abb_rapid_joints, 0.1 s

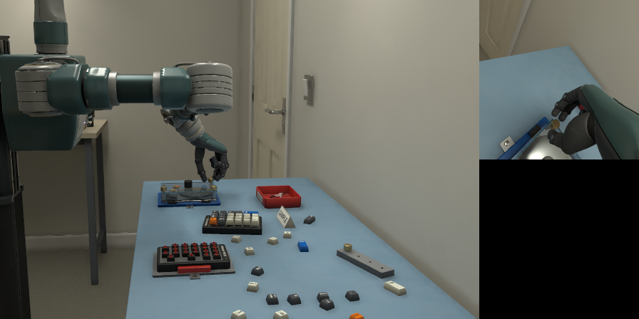R joints 92 10 -105 113 -132 74 -89, 439 153 906, 1 -1 -100, 92 38 0, 21, tips 15 29 124, 24 65 125, 6 65 125, -10 40 66, -22 39 59. Torso joints 673. Base. Camera 297 -1285 1246, 15 97 -20, 99 -15 1
MoveAbsJ [91.9,9.9,-104.6,113.4,-132.5,74.4,-88.9], vmax, fine, tool0;
g_MoveTo 21.2;
Set_thumb [15.3,28.7,124.2];
Set_index [24.1,64.9,125.1];
Set_middle [6.2,64.8,125.2];
Set_ring [-10.0,40.1,66.2];
Set_little [-21.5,39.3,59.2];
Set_torso [673.3];
Set_base [0.0,0.0,0.0];

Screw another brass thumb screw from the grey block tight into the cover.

MoveAbsJ [92.1,15.6,-105.3,113.2,-129.7,58.1,-110.1], vmax, fine, tool0;
Set_thumb [15.4,28.6,124.2];
Set_middle [6.2,64.6,125.1];
Set_ring [-10.1,40.1,66.2];
Set_little [-21.3,39.4,59.2];
Set_base [-0.1,0.1,0.0];
